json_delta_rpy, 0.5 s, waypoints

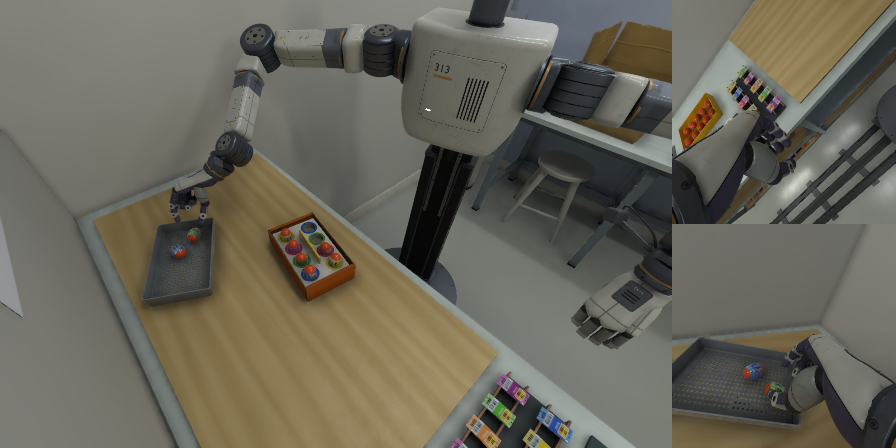R 578 -507 89, 46 12 -88, 52 -84 16, 26, tips 15 18 125, 15 75 126, 7 43 74, -10 40 66, -21 39 59. L 392 399 138, -27 16 -95, -82 48 31, 18, tips 15 -30 124, 21 -63 126, 4 -63 125, -13 -64 122, -28 -66 109. Base. Camera 897 130 688, -61 -35 -71, -52 86 2

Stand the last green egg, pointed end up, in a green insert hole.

{"right": {"position": {"x": -1.1, "y": -7.5, "z": -45.6}, "rotation": {"roll": -0.4, "pitch": -0.1, "yaw": -0.9}, "grip": 0.28, "thumb": {"thumb_x": 0.1, "thumb_y": 0.2, "thumb_z": 0.1}, "index": {"index_x": -0.1, "index_y": 0.4, "index_z": 0.0}, "middle": {"middle_x": 0.0, "middle_y": 0.0, "middle_z": 0.1}, "little": {"little_x": 0.2, "little_y": 0.0, "little_z": 0.1}}, "left": {"position": {"x": -0.1, "y": 0.1, "z": 0.0}, "thumb": {"thumb_x": 0.0, "thumb_y": -0.1, "thumb_z": 0.0}, "index": {"index_x": 0.0, "index_y": 0.1, "index_z": 0.0}, "middle": {"middle_x": 0.0, "middle_y": 0.5, "middle_z": -0.4}, "ring": {"ring_x": -0.1, "ring_y": 0.3, "ring_z": -0.3}, "little": {"little_x": 0.0, "little_y": -0.1, "little_z": 0.0}}, "base": {"forward": 0.1, "left": 0.2, "turn_left": 0.0}}
